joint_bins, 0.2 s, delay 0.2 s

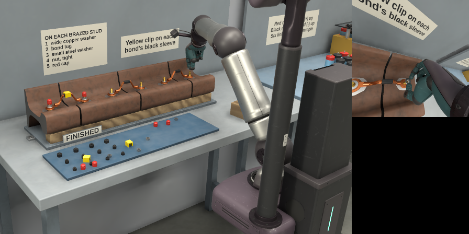R joints -6 37 -38 65 21 49 1, 683 -182 929, -1 1 -100, 88 -48 -1, 6, tips 18 29 107, 19 57 109, 6 44 65, -10 42 57, -22 42 52. Torso joints 472. Base. Camera -711 1003 1539, 71 -57 -41, -61 -79 4

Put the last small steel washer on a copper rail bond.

128 128 128 128 128 128 128 0 128 128 128 128 128 128 128 128 128 128 128 128 128 128 128 128 128 128 128
